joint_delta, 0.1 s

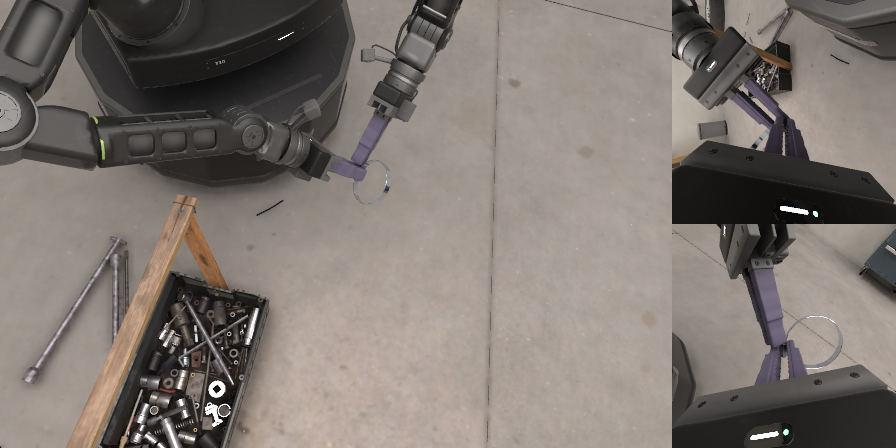R joints 52 75 50 130 34 -23 6, 447 59 260, 35 71 -61, 87 0 50, 13. L joints 3 39 -17 135 99 43 -96, 430 79 271, 35 -70 -62, -18 60 -78, 7. Torso joints 20. Camera 794 -324 1178, -27 29 -92, 54 84 11

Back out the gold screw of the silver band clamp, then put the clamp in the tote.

R501500499500499503499487 L501501500499497502502515
